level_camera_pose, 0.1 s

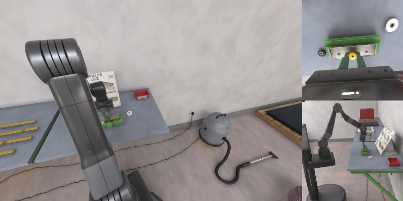R -300 559 555, 0 100 0, 96 0 27, 23. Base. Camera 1503, 0 60 80, 100 0 0
R425640389500600500596500527023 B500500500

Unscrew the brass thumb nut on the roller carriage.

R425640389500600500597500526034
